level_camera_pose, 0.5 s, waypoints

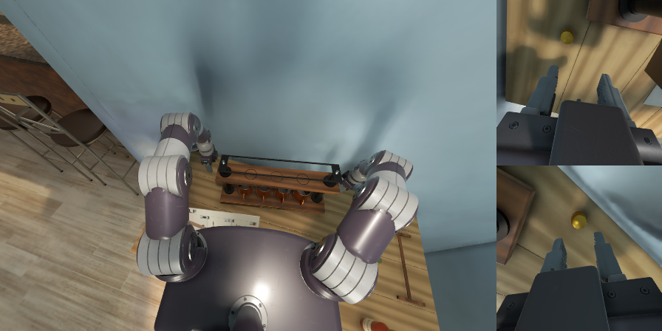R 500 863 423, 4 99 12, 82 -10 57, 40. L -197 812 525, 0 100 -1, -11 -1 -99, 55. Base. Camera 959, 0 84 54, 100 0 0
R625716356504599512582490557040 L451703381500600499489499401055 B500500500

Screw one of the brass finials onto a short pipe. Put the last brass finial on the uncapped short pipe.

L456716388500600500484500401050
